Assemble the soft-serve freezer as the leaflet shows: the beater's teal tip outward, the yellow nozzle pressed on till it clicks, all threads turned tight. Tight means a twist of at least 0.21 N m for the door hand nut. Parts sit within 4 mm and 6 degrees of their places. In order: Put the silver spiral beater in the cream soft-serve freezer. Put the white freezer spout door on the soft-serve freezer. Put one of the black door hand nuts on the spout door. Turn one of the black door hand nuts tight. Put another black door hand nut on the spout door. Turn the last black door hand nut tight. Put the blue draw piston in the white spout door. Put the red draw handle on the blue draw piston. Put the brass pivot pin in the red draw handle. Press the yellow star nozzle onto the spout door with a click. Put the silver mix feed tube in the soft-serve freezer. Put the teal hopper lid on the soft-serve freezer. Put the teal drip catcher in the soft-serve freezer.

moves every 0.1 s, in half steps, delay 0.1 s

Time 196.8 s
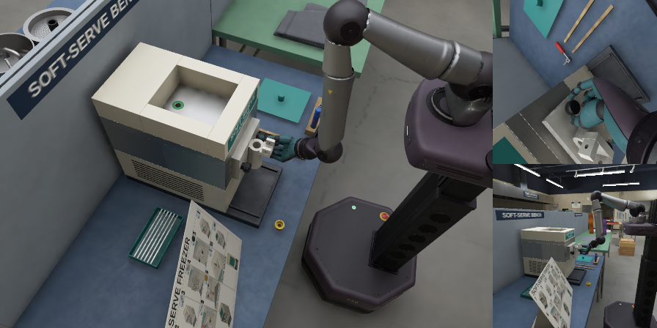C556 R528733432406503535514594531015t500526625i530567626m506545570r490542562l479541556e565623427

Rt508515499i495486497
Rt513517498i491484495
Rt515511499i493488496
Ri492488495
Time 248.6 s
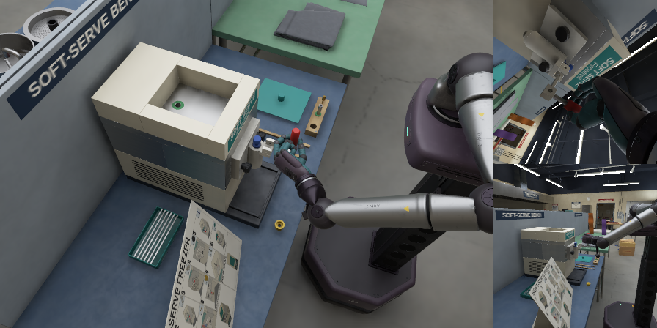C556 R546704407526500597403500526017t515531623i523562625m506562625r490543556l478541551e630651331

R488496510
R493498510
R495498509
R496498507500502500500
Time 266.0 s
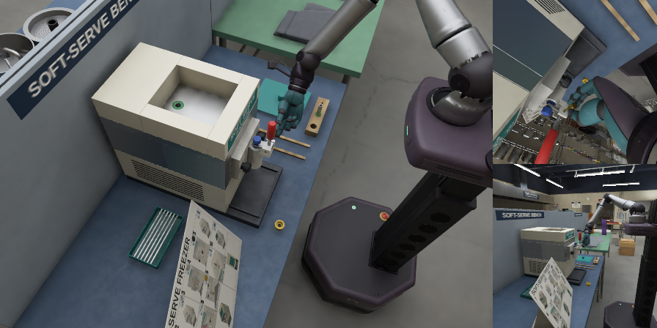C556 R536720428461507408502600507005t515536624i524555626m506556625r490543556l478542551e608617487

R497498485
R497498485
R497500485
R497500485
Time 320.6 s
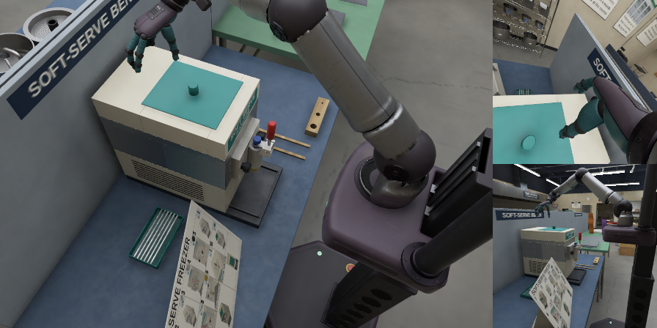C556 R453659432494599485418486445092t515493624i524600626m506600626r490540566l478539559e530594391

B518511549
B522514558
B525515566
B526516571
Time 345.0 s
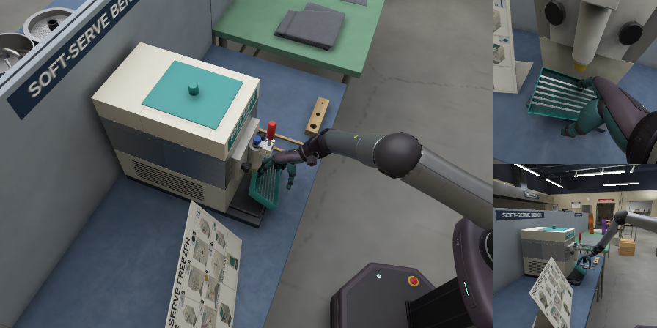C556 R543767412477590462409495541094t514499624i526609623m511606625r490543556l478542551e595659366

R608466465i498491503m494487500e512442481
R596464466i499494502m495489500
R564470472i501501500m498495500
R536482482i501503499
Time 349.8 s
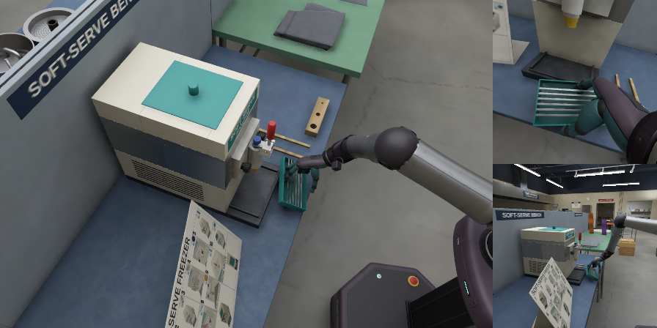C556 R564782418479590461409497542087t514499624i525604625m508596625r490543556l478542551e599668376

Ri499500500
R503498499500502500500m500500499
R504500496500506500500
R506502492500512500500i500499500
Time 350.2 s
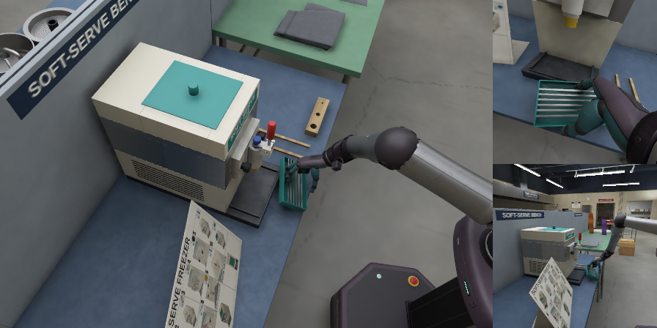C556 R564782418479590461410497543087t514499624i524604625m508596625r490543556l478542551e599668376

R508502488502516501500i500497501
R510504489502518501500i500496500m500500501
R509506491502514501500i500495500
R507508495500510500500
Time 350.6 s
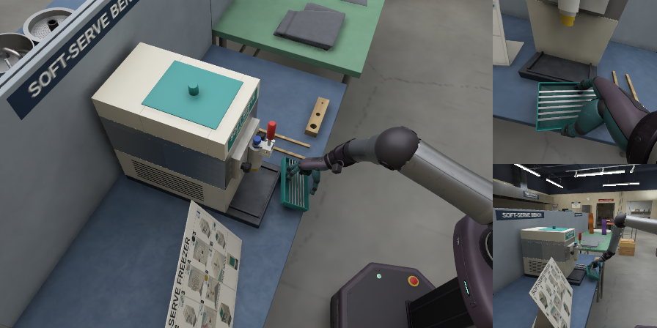C556 R565783416476590463413497550085t514499624i524601626m508597625r490543556l478542551e599667375

R504510496
R501512498500500500500
R502514501502496501500m501500500
R501514503502494501500
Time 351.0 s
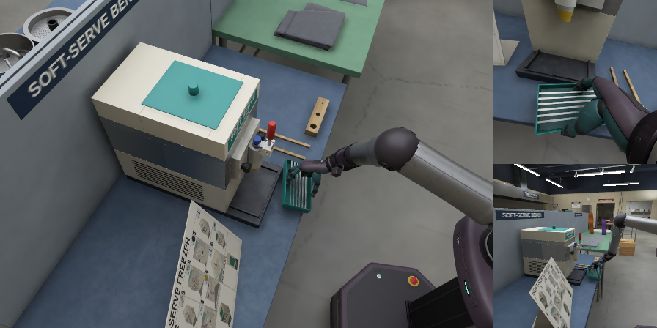C556 R566785416474590464415497553084t514498624i524597625m507597626r490543556l478542551e598667375

R501514503500494500500
R501512503500492500500
R501514503500492500500m500501499e500524504
R501516503502490501500t497501500m500501499e500526504
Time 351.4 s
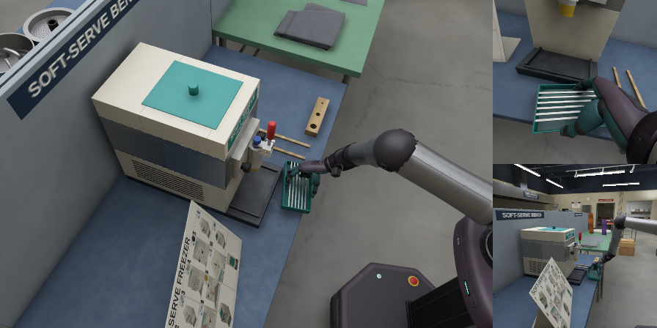C556 R565787417476590463413497550085t516498624i524597625m508596626r490543556l478542551e599670376

R501518503502490501500t495502500e500528504
R498514504501492503500t496504501
R501508503t498504501
R502502501t499504501m500499500
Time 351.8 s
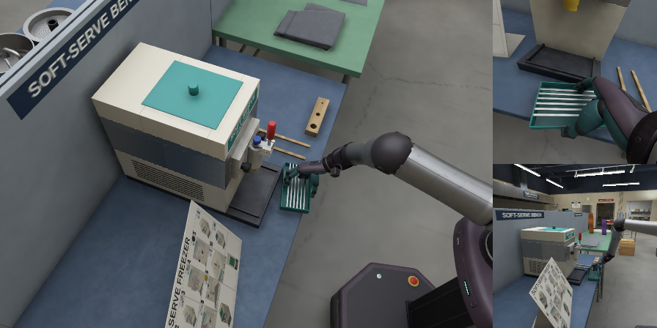C556 R565790417478590462411498545086t512497624i524598625m508598625r490543556l478542551e599674377

Rt500504500i501499500m500498500
Ri501498501
Rt501504500
hold
R502498501502494501500m500497500
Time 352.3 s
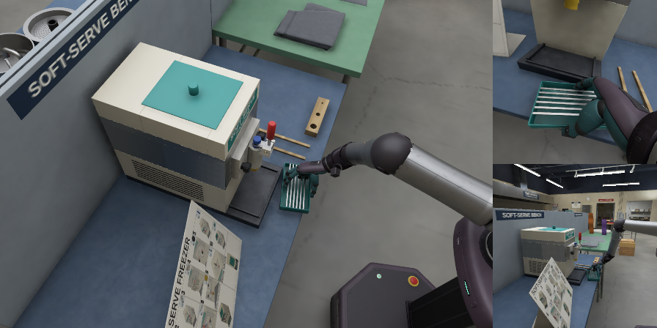C556 R565791417478590462411497545085t512498624i525598626m508598625r490543556l478542551e599675377

R502498505504488502500t501504501i499498500
R503498508504482504500t501504501
R502498510504478504500
R502498510504476504500
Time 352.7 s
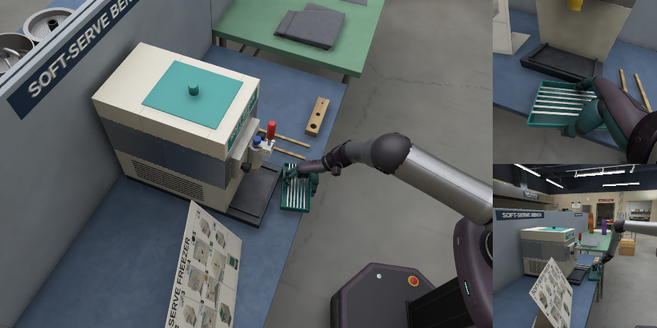C556 R565791418480590462408495538084t514498624i524597626m507597625r490543556l478542551e600676378

R502498510504476504500
R502498510504476504500m501499500
R502498510504476504500m501500500
R500496509503480504500m502501500
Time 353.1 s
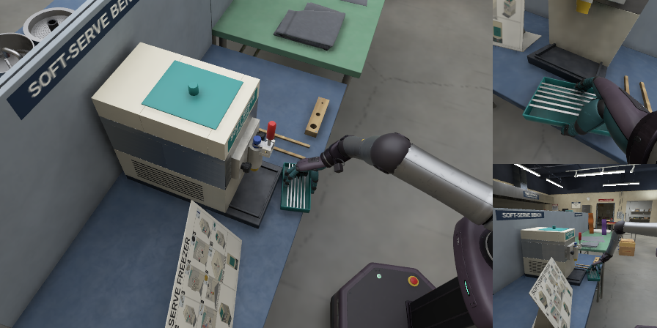C556 R566791420483591461403493525082t514500625i524597625m507594625r490543556l478542551e601679380

R500496504501486503500m502502500
Rm502503500
Rm502504500
Ri499497501m502504499
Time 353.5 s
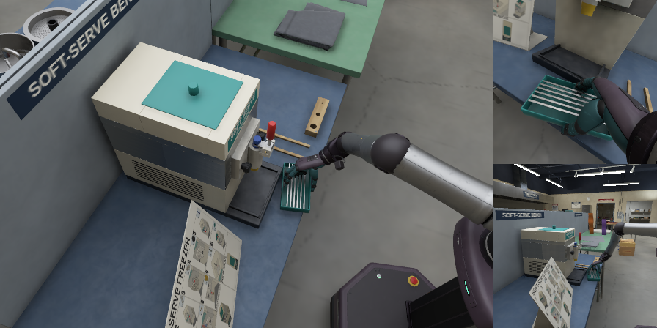C556 R566791421485591460402492518081t514500625i524598625m508594626r490543556l478542551e602682382

Rt499501500m501505499
hold
R500496500502498501500m501506498
R500494500502496501500t499500499i500496500
R502494501501494503500
R502494501501494503500t501504499i500499500m499502499r500498510l501497509
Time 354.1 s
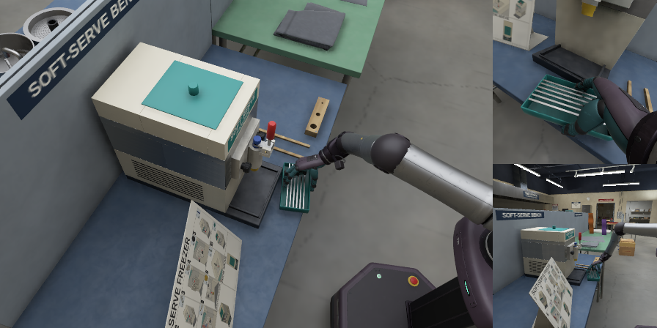C556 R566791421485591461402492517081t513500625i524599625m508595625r490543556l478542551e602682382

Rt502505500i499500500m499501500
Rt502502500i499498500m499500500
Rt501508501i500492501m500495500r500500502l500500501
Rt500516501i500488502m500491500r500500497l500500498
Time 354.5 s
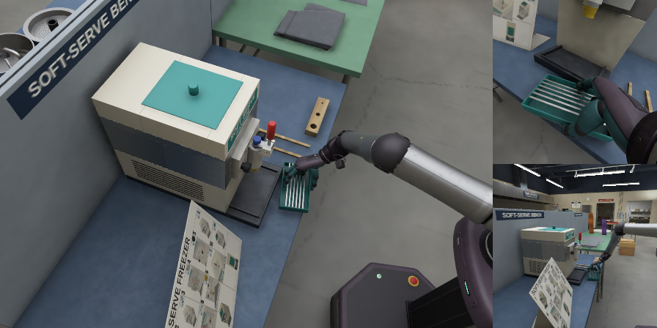C556 R566790421485591461402491515081t515502624i523600625m506595625r490540565l479539559e603682382

Rt500522500i500486502m500489499l501500497
R501496498498500499500
Rt501522499r500500497l501501497
hold
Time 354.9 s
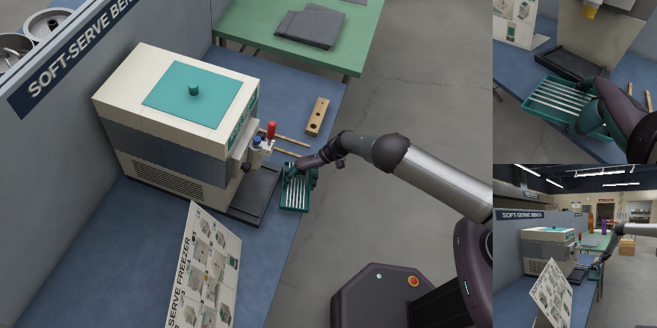C556 R566790421486591460401491515077t513502624i524597625m506591625r490540563l479539557e603682383

Rm500493500r500500497l500500498
Rr500500497l500500498
hold
hold
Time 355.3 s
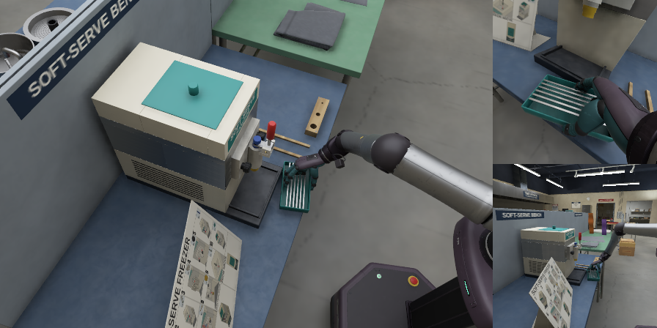C556 R566790421486590460401491515077t513503624i524597625m506591625r490540559l479539554e603682383

R504480497r499501498l500501498
R504464497
R500452496
R492450494499502502500r500502499l500501499
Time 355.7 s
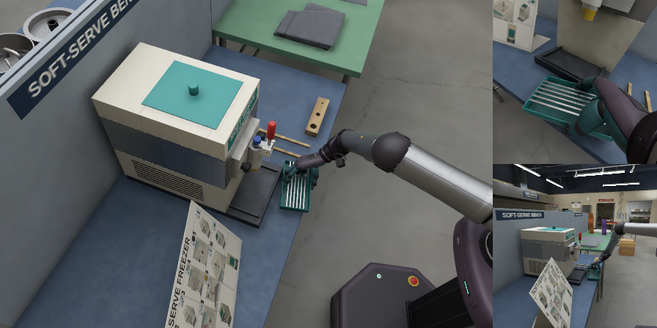C556 R566788421486590460401491515076t512503624i524598625m506590625r490541557l479540552e603680382

R474452494496508500500
R455456491494512499500
R441462488494514499500
R433468486494514499500
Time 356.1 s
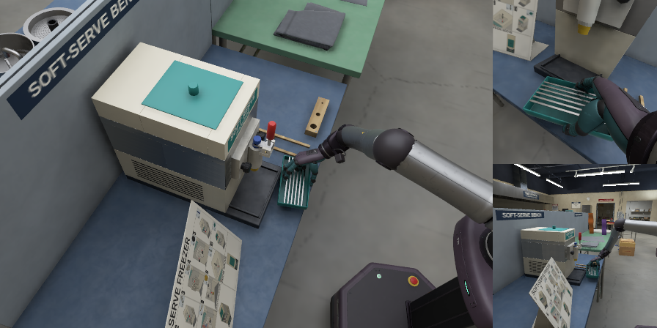C556 R562781420485590459402492518076t512503624i524598625m506590625r490543556l478541551e601674380

R430476487496516500500
R428486484497516501500
R426492483498516499500
R424498482500514500500
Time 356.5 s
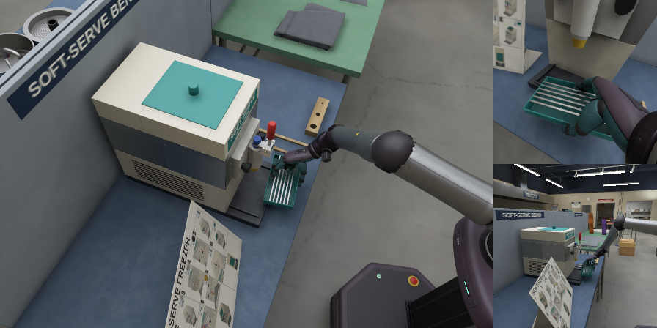C556 R551777418481589457404493527076t512503624i524598625m506590625r490543556l478541551e598672375

R423502484500514500500
R428504484500514500500i498487502m501494500
R436504490499512502500
R447506493501508503500
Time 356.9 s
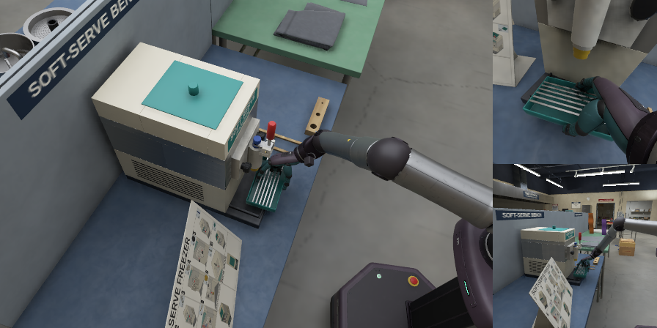C556 R537777415479588459406494535076t512503624i524598625m506590625r490543556l478541551e595673371

R457506501
R465506503502502501500
R479504503
hold
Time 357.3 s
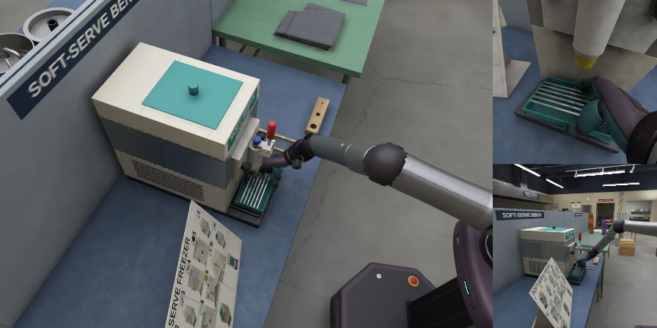C556 R529779415477588459408493538076t512503624i524598625m507591625r490543556l478541551e595676370

hold
hold
hold
R500498500497502501500
R496500503496504500500t504522499i498487501
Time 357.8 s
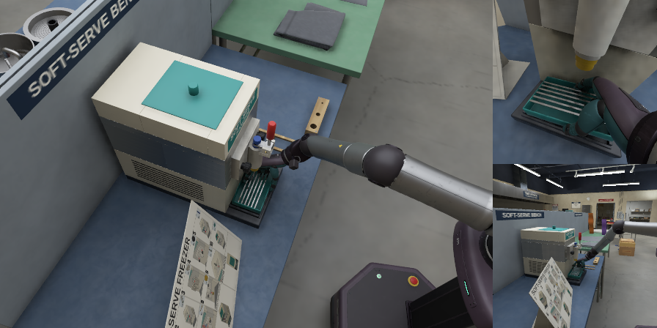C556 R528779415477588460408493538076t512503624i524598625m507591625r490543556l478541551e595678370

R496502504494504499500
R498504504491504500500
R501506503493502501500
R502506501494500504500
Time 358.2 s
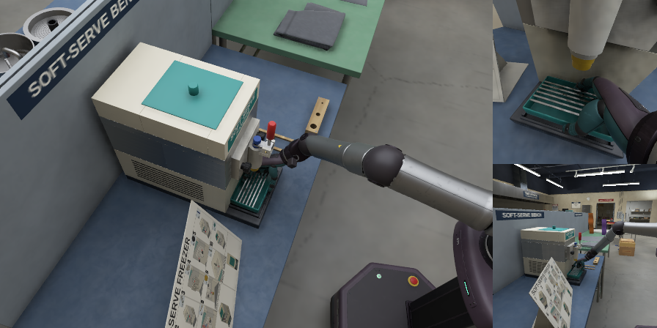C556 R527780416476587456409495540076t513503624i523598625m507591625r490543556l478541551e595679371

R502508501496500503500
R502508501496500503500
R503508499t502521500
R503510499497500501500
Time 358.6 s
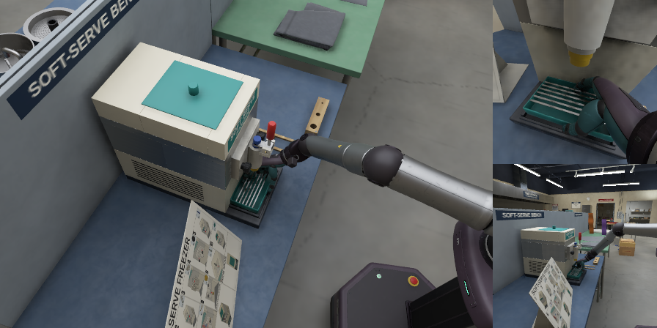C556 R527782416475585454409495540076t513503624i523598625m507591625r490543556l478541551e596682373

R503496499500500500500
hold
R503494499497500501500
hold
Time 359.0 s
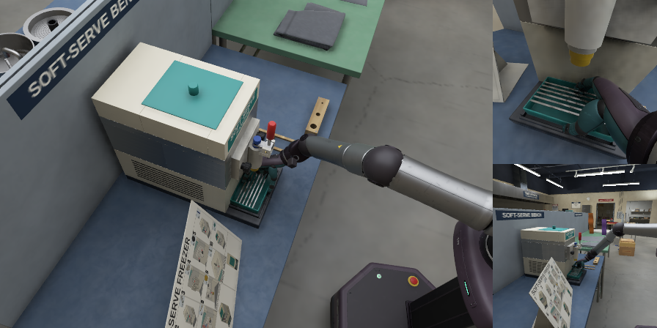C556 R527782416475586455409495540076t513503625i523598625m507590626r490543556l478541551e596682373

hold
hold
hold
R502496496497498501500
R501496494
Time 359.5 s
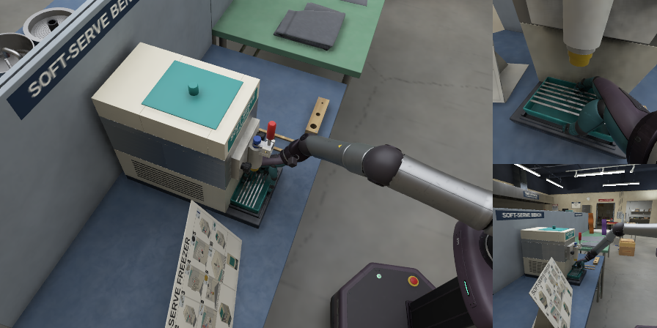C556 R527781416475585454409495540076t513503625i523598625m507590626r490543556l478541551e596682373

R501496494497498501500
R502498496
R501502498497500501500
R502504501496500503500
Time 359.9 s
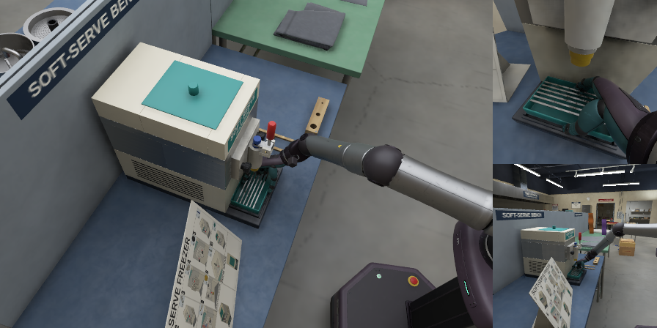C556 R527782415475585453408495539076t513503625i523598625m507590626r490543556l478541551e596682373

R502504501496500503500
R504506502496500503500
R504506502
R502506501497500501500
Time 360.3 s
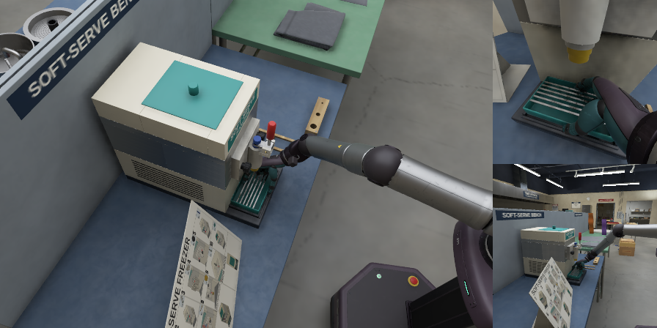C556 R527783416475583451408495539076t513503625i523598625m507590626r490543556l478541551e597684374

hold
R501504498t501522499
hold
R501498498
hold
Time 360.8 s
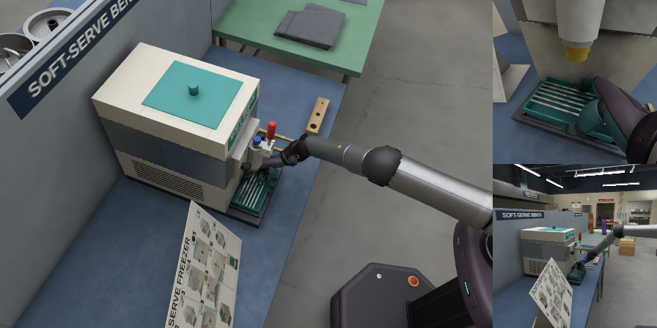C556 R527783416475583450408496539076t513503625i523598625m507590626r490543556l478541551e598685375

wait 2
Rt500522499i500487502
hold
Rt500518500i500489502m500495500
R504500497t500508501i499496501m500498500
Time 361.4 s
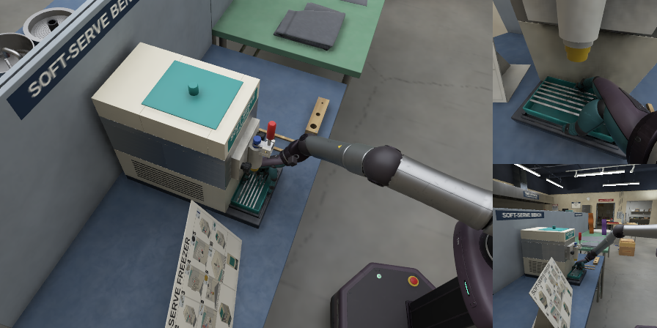C556 R527783416475583450408496540076t513503625i524598625m507590626r490543556l478541551e598685375

R504500497502500501500t500499500i499501500m500501500
R504500496t500497500i499503500m500503500
Rt501496500i500504500m500504500
R504498496502502501500t502486498i500505499m500516499r500500503l500500502
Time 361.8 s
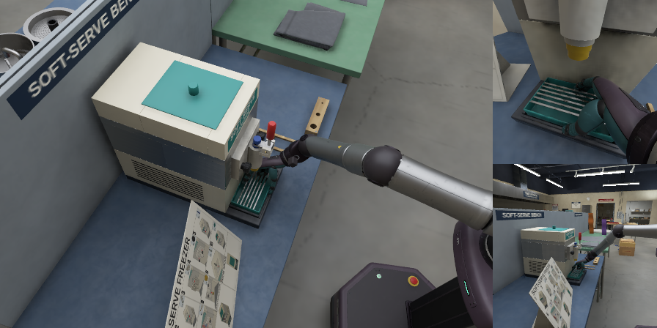C556 R527784415475583451408496539081t513500625i523601625m506592626r490543556l478541551e597685375

R504498496t502487498i500505499m500518499r500499504l500499503
R504498496504502502500t502492498m500517498r500497505l501498506
R504500496t501498500m500513498r500498506
R504500496504500502500m500511497r500500505l500500503
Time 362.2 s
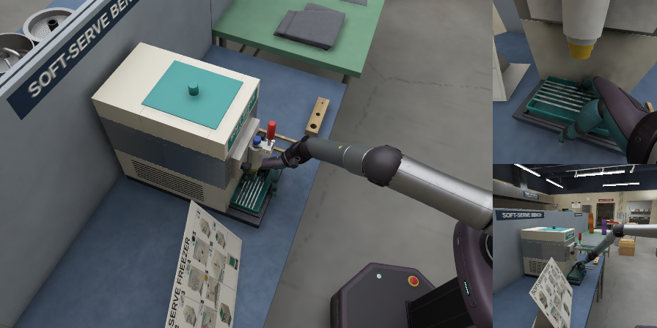C556 R528784415474584452409495540096t515488623i523608623m506605626r490541561l478540555e597684374

R504500496i500497501r500500506l500500502
R504500496502500501500r500500505l500500502
Ri500495502r500499504
R502500496504502502500m500505498
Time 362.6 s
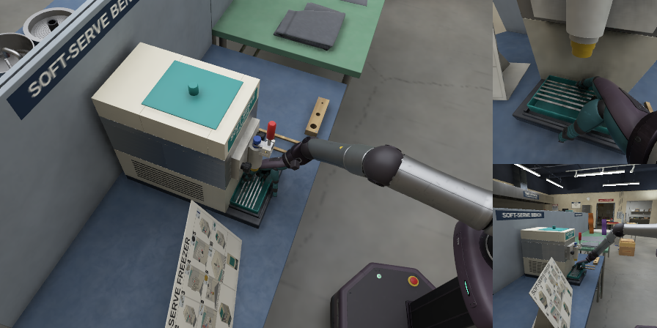C556 R528784414473584453409494541096t515488623i524610623m506610625r490540567l478540558e597683373

R502500496504504506500i500493502l500500501
R501500494504506509500i500492503m500503499
R502502492504506511500i500492503r500500499
R502502492504508513500m500501499r500500498
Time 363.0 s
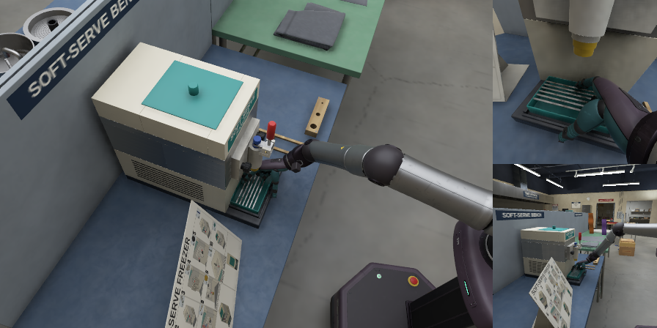C556 R528784414469584456410490543096t515488623i524608624m506611624r490540569l478539560e596682373

R502502492504508513500i500493502
R503502495504508513500m500500499r500500498
R503500495505508512500
R503500495504506509500m500501500l501499500
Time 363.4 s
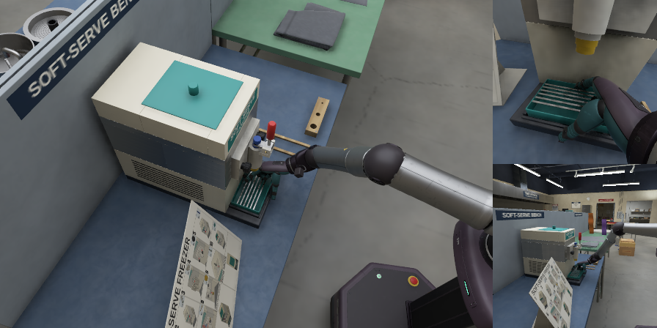C556 R528784413461583459413482546096t515488623i524604625m506608624r490540567l478539560e596681373

R502500496504504506500i500498501m500500501
hold
R501500498i500499500m500499501
hold
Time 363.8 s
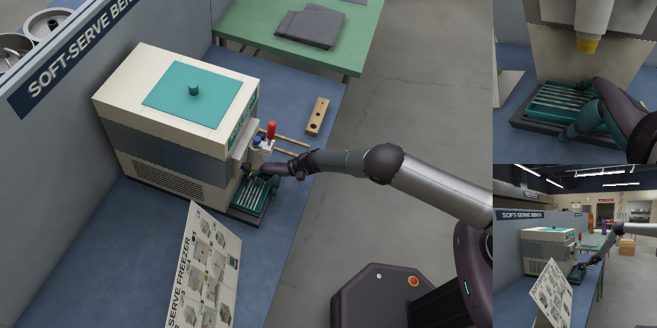C556 R528784413457582462415478548096t515488623i524603625m506608625r490540566l479539560e596680373

Ri500501499m500499500
Ri500503499m500499500
Ri500504499m500499500
Ri500504498
Ri500504498l500501500
Ri500502499
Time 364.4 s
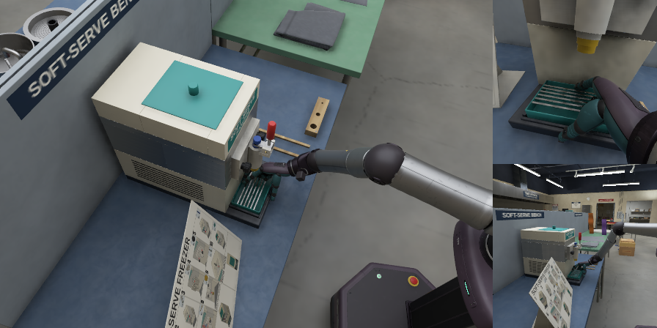C556 R528784413457582462415478548096t515487623i524604625m506607625r490540566l479539560e596680373

hold
hold
hold
hold
hold
Rl500499500
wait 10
Rl500501500
hold
hold
hold
hold
hold
Rl500499501
hold
hold
hold
hold
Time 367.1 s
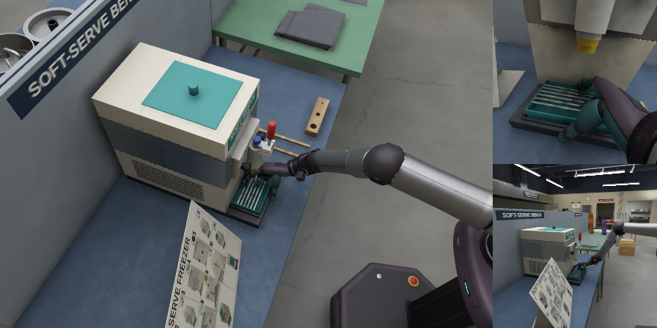C556 R528784413457582462415478548096t515488623i524606624m506607625r490540566l479539559e596680373

hold
hold
hold
Rl500501499
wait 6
Rl500499501
hold
hold
Rl501500500
hold
hold
hold
hold
R501490498
R501482498
R501474498499502502500
R503470499
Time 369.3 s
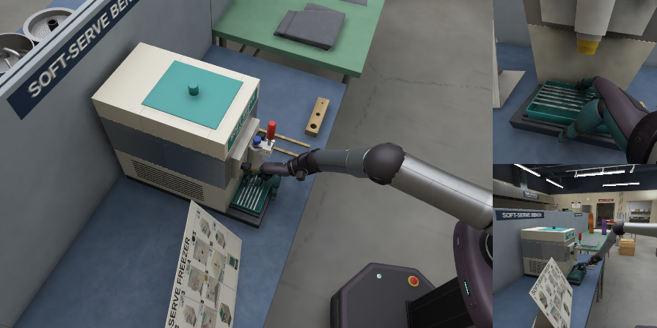C556 R528783413457582462415478548096t515488623i524606624m506607625r490540566l479539560e596679373

R509470496l499500500
R518470491
R537468485
R554468478
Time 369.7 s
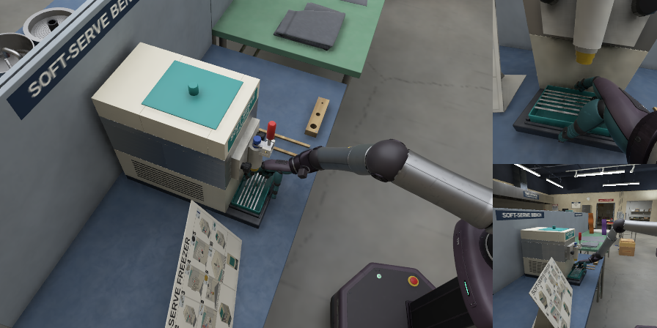C556 R529779413456582462416477549096t515488623i524606624m506607625r490540566l478539560e596675372

R568464472l501500500
R577462467
R585458465
R593454462
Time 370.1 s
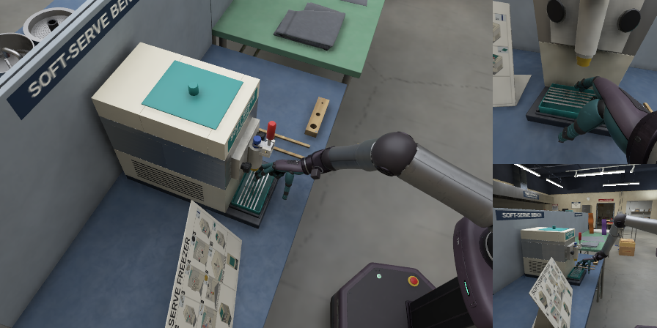C556 R539773409456582463416477549096t515488623i524606624m506607625r490540566l479539560e596665371

R597450459e511438488
R600450457e513440488
R600450457e514444489
R597452459e517448493
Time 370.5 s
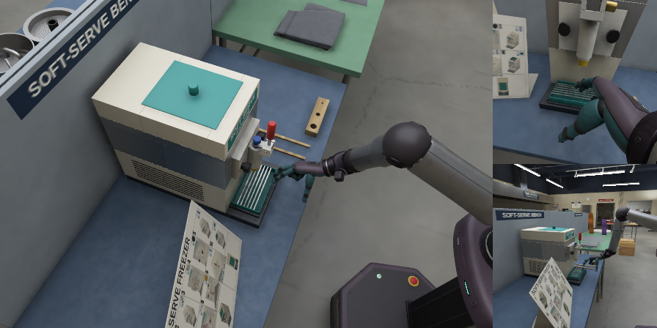C556 R554766402456582463416477549096t515488623i524606624m506607625r490540566l479539560e598655369

R570466473
R539480484
hold
R504498497
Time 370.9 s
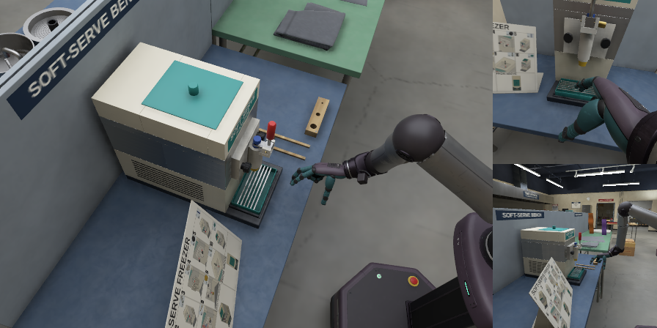C556 R567759397456582463416477549096t515488623i524606624m506607625r490540566l479539560e601648368

hold
hold
hold
hold
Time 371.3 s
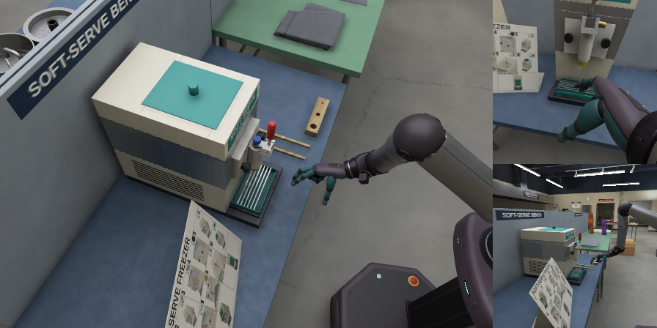C556 R567759397456582462416477549096t515488623i524606624m506607625r490540566l479539560e601648368

hold
hold
hold
hold
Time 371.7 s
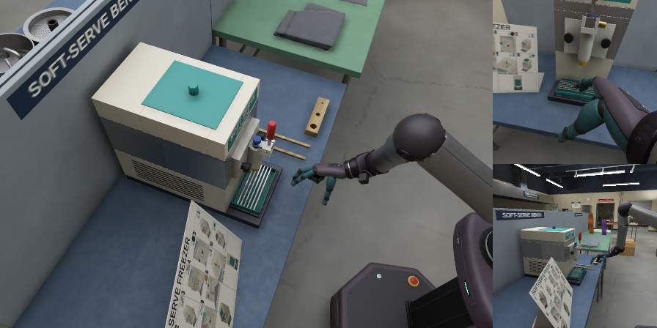C556 R567759397456582462416478549096t515488623i524606624m506607625r490540566l479539560e601648368

hold
hold
hold
hold
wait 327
done
